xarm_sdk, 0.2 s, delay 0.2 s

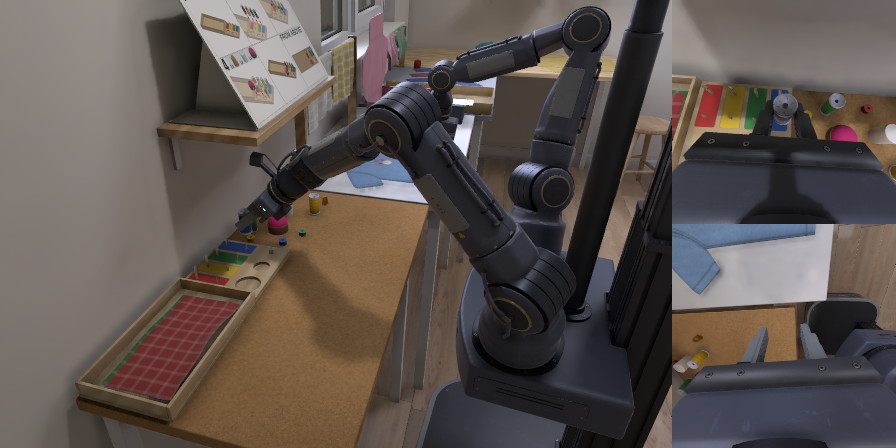R 344 -323 892, 9 1 -100, -99 -9 -9, 46. L 675 69 849, 73 5 -68, 7 -100 0, 27. Base. Camera 104 907 1405, 33 -80 -50, -93 -37 -1
right.set_servo_cartesian([343.6, -323.5, 891.8, -174.8, -0.2, -84.9])
right.set_gripper_position(352)
left.set_servo_cartesian([674.6, 69.4, 849.5, 179.8, -47.4, 4.1])
left.set_gripper_position(212)
base.move(0.0, 0.0, 0.0)

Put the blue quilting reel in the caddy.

left.set_servo_cartesian([680.8, 78.2, 848.9, 179.9, -47.2, 4.9])
left.set_gripper_position(183)
base.move(0.0, -0.1, 0.0)
